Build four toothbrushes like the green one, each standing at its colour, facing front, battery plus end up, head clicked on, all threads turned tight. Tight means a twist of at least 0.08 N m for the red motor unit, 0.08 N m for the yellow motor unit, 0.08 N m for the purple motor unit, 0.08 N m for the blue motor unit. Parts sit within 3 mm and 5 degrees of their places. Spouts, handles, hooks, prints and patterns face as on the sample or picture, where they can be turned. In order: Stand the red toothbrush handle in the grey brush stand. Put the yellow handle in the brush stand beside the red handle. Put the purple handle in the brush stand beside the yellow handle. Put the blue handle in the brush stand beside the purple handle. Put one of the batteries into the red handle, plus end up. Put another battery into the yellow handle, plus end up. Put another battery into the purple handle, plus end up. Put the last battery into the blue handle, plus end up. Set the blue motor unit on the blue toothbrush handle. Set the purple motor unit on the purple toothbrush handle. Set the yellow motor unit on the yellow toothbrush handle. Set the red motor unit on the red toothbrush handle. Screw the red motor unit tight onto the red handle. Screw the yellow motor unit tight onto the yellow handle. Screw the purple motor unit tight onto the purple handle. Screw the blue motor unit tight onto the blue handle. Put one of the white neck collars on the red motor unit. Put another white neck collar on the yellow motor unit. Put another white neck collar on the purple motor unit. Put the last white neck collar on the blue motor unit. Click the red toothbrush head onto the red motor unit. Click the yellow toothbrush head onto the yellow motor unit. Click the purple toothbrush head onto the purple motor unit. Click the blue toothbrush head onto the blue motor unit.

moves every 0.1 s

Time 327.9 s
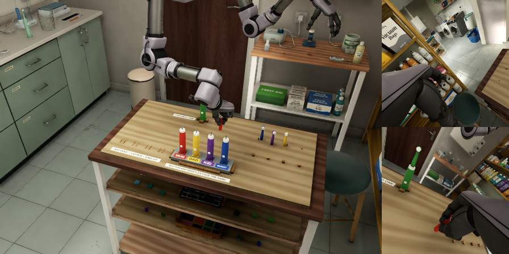C535 R529697537507600505563492577001t515538624i521554626m505553626r488543556l472540551e463642574 L644624607500600500425500566096t515512623i526395624m505394625r484394622l460398603e579633650

R451478486500495499500
R451479486501495499500i499484492
R451479486501495499500
R452480486500495499500
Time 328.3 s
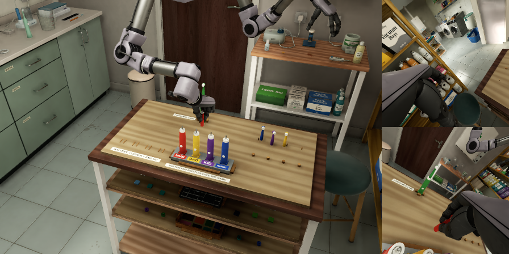C535 R509688532508600505557491581001t515538624i521554625m505553626r488543556l472540551e438632562 L644624607500600500425500566096t515512623i526395624m505394625r484394622l460398603e579633650

R451481485500495499500
R457485487501496499500
R464489489501496500500t502526489i499485494m500485492
R476495493t501520492i499488495m500488493
